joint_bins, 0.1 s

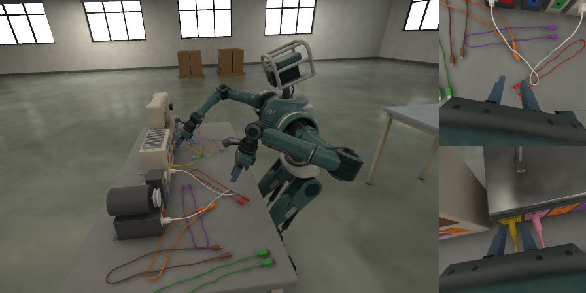R joints 103 38 -118 93 -118 50 70, 623 -198 54, 61 1 -79, 1 -100 0, 29. L joints 70 97 -50 130 -85 83 25, 359 370 169, 37 -7 -93, -18 -98 0, 33. Torso joints 344. Base. Camera 479 1109 672, -8 -89 -45, -99 11 -3

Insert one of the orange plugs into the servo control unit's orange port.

129 129 128 129 128 129 128 68 127 127 128 127 127 128 128 67 128 128 128 128
